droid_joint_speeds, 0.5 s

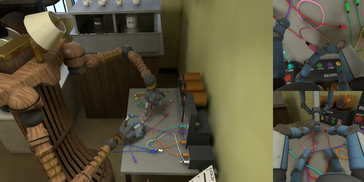R joints 47 48 -120 114 -49 -16 -135, 537 211 98, 42 90 -6, 62 -34 -71, 76, tips 0 -48 179, 48 0 179, 0 48 179, -48 0 179. L joints 66 83 -95 119 70 -94 28, 609 380 135, 9 19 -98, -91 41 -1, 0, tips 0 9 162, 108 0 180, 0 -7 161, -108 0 180. Torso joints 352. Base. Camera 921 -841 1328, -27 72 -64, 95 32 -5

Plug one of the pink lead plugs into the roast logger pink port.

[-0.24, 0.00, 0.16, -0.12, 0.05, -0.04, 0.02, 0.70, 0.000, 0.017, 0.000, -0.016, 0.000, 0.000, 0.000, -0.016, 0.000, 0.013, 0.000, 0.000, 0.00, 0.00, 0.00, 0.00, 0.00, 0.00, 0.00, 1.00, 0.000, 0.000, 0.000, 0.011, 0.000, -0.005, 0.000, -0.003, 0.002, -0.011, 0.000, -0.004, 0.000, 0.000, 0.000, 0.000]
